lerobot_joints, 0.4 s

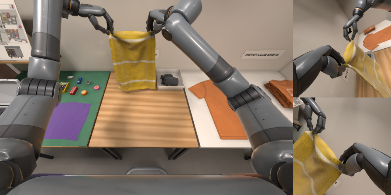R joints 57 36 -34 100 38 -60 30, 708 -24 1201, 42 23 -88, 77 43 48, 2, tips 17 41 121, 25 60 125, 6 58 125, -14 42 57. L joints 62 34 -1 71 78 -89 -36, 710 189 1201, 16 -30 -94, -43 84 -34, 0, tips 18 -44 120, 25 -60 125, 6 -59 124, -13 -53 121. Torso joints 689. Base. Head 0 53. Camera 125 0 1436, 61 0 -80, 0 -100 0
{"right_j1.pos": 57.4, "right_j2.pos": 36.2, "right_j3.pos": -34.0, "right_j4.pos": 99.8, "right_j5.pos": 37.6, "right_j6.pos": -60.4, "right_j7.pos": 29.9, "right_grip.pos": 2, "right_thumb_x.pos": 16.6, "right_thumb_y.pos": 41.0, "right_thumb_z.pos": 121.1, "right_index_x.pos": 24.7, "right_index_y.pos": 60.0, "right_index_z.pos": 125.1, "right_middle_x.pos": 5.6, "right_middle_y.pos": 58.3, "right_middle_z.pos": 125.0, "right_ring_x.pos": -13.5, "right_ring_y.pos": 42.3, "right_ring_z.pos": 56.7, "left_j1.pos": 61.7, "left_j2.pos": 34.3, "left_j3.pos": -1.3, "left_j4.pos": 70.9, "left_j5.pos": 77.8, "left_j6.pos": -89.3, "left_j7.pos": -36.2, "left_grip.pos": 0, "left_thumb_x.pos": 18.1, "left_thumb_y.pos": -44.0, "left_thumb_z.pos": 120.0, "left_index_x.pos": 24.7, "left_index_y.pos": -60.1, "left_index_z.pos": 124.6, "left_middle_x.pos": 5.6, "left_middle_y.pos": -58.8, "left_middle_z.pos": 124.2, "left_ring_x.pos": -13.1, "left_ring_y.pos": -53.3, "left_ring_z.pos": 121.1, "t1.pos": 689.1, "forward.pos": 0.0, "left.pos": 0.0, "turn_left.pos": 0.0, "pan.pos": 0.0, "tilt.pos": 52.7}

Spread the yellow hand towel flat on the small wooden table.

{"right_j1.pos": 42.9, "right_j2.pos": 35.9, "right_j3.pos": -36.6, "right_j4.pos": 110.1, "right_j5.pos": 23.6, "right_j6.pos": -56.7, "right_j7.pos": 36.1, "right_grip.pos": 0, "right_thumb_x.pos": 21.1, "right_thumb_y.pos": 65.8, "right_thumb_z.pos": 109.3, "right_index_x.pos": 22.6, "right_index_y.pos": 41.6, "right_index_z.pos": 117.7, "right_middle_x.pos": 5.6, "right_middle_y.pos": 42.6, "right_middle_z.pos": 116.2, "right_ring_x.pos": -13.3, "right_ring_y.pos": 41.6, "right_ring_z.pos": 57.3, "left_j1.pos": 44.2, "left_j2.pos": 33.9, "left_j3.pos": -0.2, "left_j4.pos": 89.3, "left_j5.pos": 75.3, "left_j6.pos": -85.9, "left_j7.pos": -35.5, "left_grip.pos": 0, "left_thumb_x.pos": 21.0, "left_thumb_y.pos": -64.6, "left_thumb_z.pos": 109.9, "left_index_x.pos": 22.6, "left_index_y.pos": -40.7, "left_index_z.pos": 116.4, "left_middle_x.pos": 5.6, "left_middle_y.pos": -50.4, "left_middle_z.pos": 120.4, "left_ring_x.pos": -13.4, "left_ring_y.pos": -54.0, "left_ring_z.pos": 121.1, "t1.pos": 689.0, "forward.pos": 0.0, "left.pos": 0.0, "turn_left.pos": 0.0, "pan.pos": 0.0, "tilt.pos": 52.7}
